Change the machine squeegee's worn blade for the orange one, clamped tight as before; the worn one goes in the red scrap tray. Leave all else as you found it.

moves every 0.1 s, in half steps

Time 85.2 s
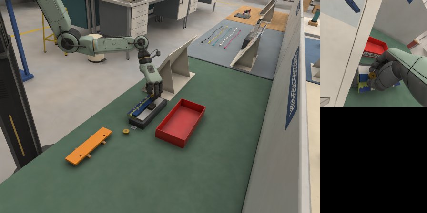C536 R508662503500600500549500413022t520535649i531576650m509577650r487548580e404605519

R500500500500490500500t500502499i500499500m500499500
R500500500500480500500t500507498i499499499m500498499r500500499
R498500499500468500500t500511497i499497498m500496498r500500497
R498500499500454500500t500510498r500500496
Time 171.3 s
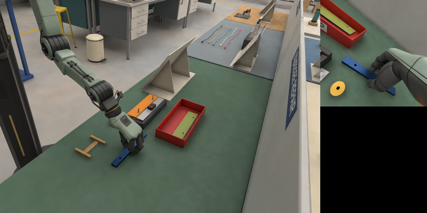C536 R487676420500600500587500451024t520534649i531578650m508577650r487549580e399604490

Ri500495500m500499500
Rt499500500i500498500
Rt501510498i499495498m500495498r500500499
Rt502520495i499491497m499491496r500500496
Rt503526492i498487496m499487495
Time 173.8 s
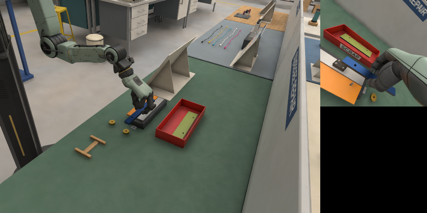C536 R496654461500600499588499452019t519536648i531574650m508574650r487551567e390608507

R520500592
R519500589502498501500
R517504584
R515508574
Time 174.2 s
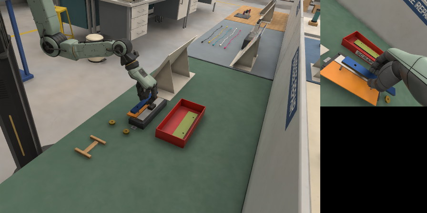C536 R500655480499600499588500452019t519536648i531574650m508574650r487551567e388609511

R511514554
R507516532
R502512514
hold
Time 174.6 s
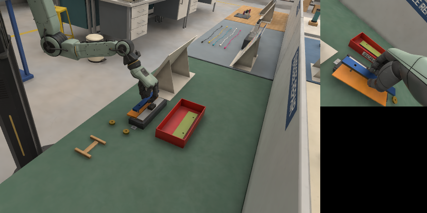C536 R501658487499600499588500453019t519536648i531574650m508574650r487551567e388609513

hold
hold
R496500503
R493500505500502500500
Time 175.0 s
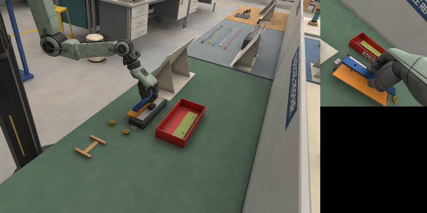C536 R501658487499600499588500453019t519536648i531574650m508574650r487551567e388609513

R494500504
R497500501
R500502500
R501504498
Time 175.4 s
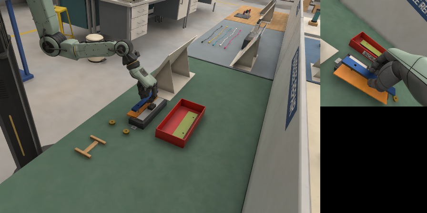C536 R500658487499600499588500452019t519536648i531574650m508574650r487551567e387609513

hold
R503502499
R503504499
R501504498501498498500
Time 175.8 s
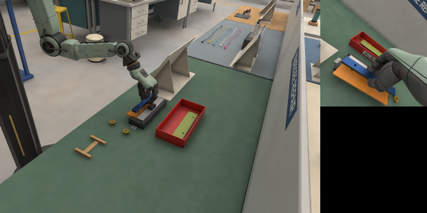C536 R500659487499600499588500452019t519536648i531574650m508574650r487551567e387609513

R501504498
R500504500
R500502500
R497502501503500499500
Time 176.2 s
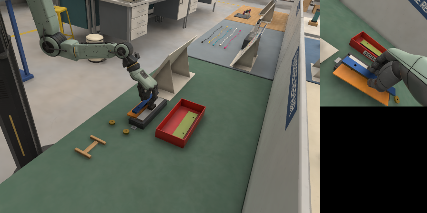C536 R501660487500600500588500453019t519536648i531574650m508574650r487551567e387609513

R497502501
R500500500500500500500
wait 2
Rt502519494i499491497m500491496
Rt501506498i500497499m500497499
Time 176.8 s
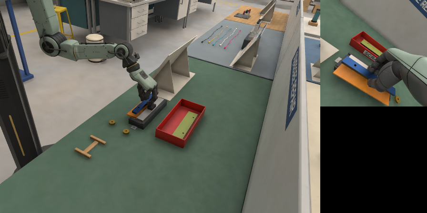C536 R500661487500600501588500453019t519536648i531574650m508574650r487551567e387609513

R500496500t500499500i500501500m500501500
R500492500
R500478500i500501500m500501500
R497466496499498497500t500499500i500503500m500503500r500499502
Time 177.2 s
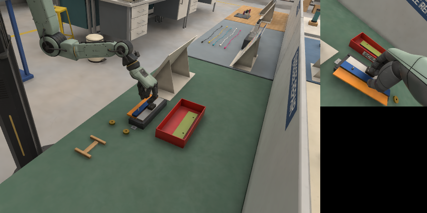C536 R500658487501600501588500453022t519535648i531575650m508575650r487551567e387609513

R486462480493490483500t500495500i500506500m500506500r500498506
R472466462484480470500t500492500i500509500m500509500
R466478452481478466500t500494500r500499507
R465488449481480466500r500499507
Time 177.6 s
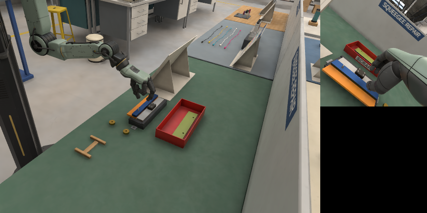C536 R496650478523597491591476467037t519528648i531584650m508585650r487549575e375610515

R469496449481482471500
R473502451484482479500
R475502452486484487500
R473504447488484497500r500500501
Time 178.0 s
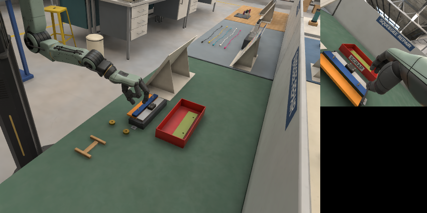C536 R490650467538591484590460483038t519528648i531585650m508585650r487548579e366610519

R472504439491480505500
R472506435496478513500
R474514434501476525500
R477522433504472533500
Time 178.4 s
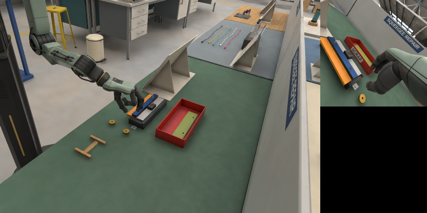C536 R484652453529595489596471501039t519527648i531585650m508585650r487548580e374610515

R481542444506468538500
R487562458508468542500
R494560475509474536500
R501546489507480526500
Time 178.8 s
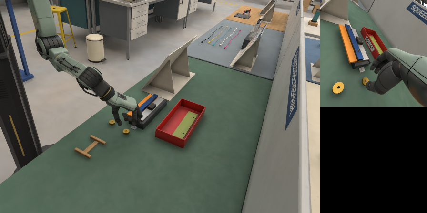C536 R481665445504600499597497522039t519527648i531585650m508585650r487548580e390607498

R501524498505488513500
R500506500
hold
hold
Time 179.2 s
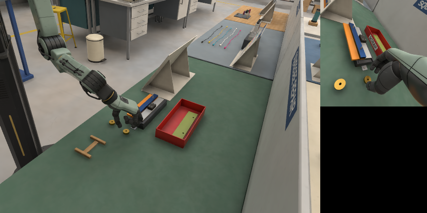C536 R480667445500600500597500526039t519527648i531585650m508585650r487548580e393606494

R500512500500488500500t500501500i500499500m500499500
R499526497500474500500
R500532496500468500500
R501534498500466500500
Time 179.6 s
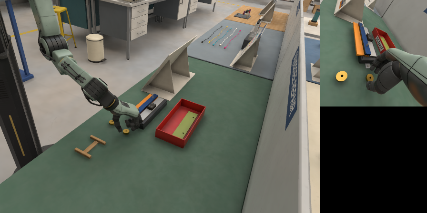C536 R480673444500600500590500544037t519528648i531584650m508584650r487548580e397604490

R500524500500474500500
R500514500500484500500
R498506499500492500500
hold
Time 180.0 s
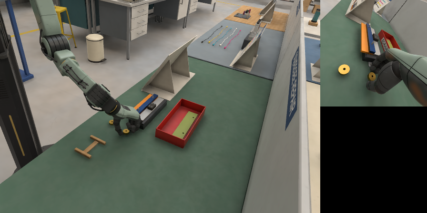C536 R480676444500600500584500554037t519528648i531584650m508584650r487548580e400602486

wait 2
Rt500503500i500496500m500496500
Rt500504500i500495500m500495500
Rt500504500i500495500m500495500
Rt500504500i500495500m500494500
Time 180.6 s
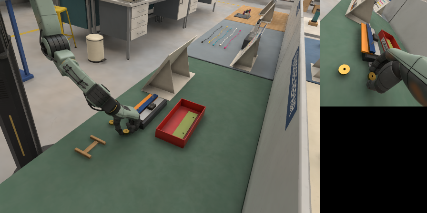C536 R480676444500600500584500554029t520532648i531580650m508580650r487548580e400602486

Rt500504500i500495500m500495500
Ri500495500m500494500
Rt500499500i500494500m500494500
Rt500501500i500499500m500499500
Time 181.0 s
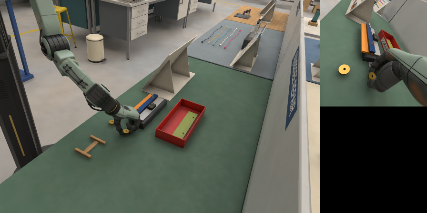C536 R480676444500600500584500554022t520534649i531575650m508574651r487548580e400602486

Rt500505499i499498499m500499499r500500499
Rt501511498i499498499m500498498r500500496
Rt501512497i499496498m500496497
Rr500500496
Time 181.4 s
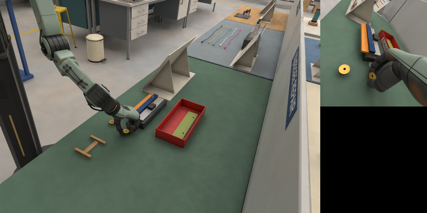C536 R480676444500600500584500554020t520535648i531574650m508574650r487548577e400602486

Ri499494498m499494498r500500497
Rr500500497
Rr500500497
Rr500501497
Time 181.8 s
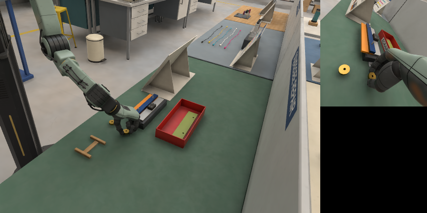C536 R480676444500600500584500554019t520535648i531574650m508574650r487548573e400602486

hold
R500490500500494500500r500501497
R500472500500486500500
R502452501500474500500r500501497
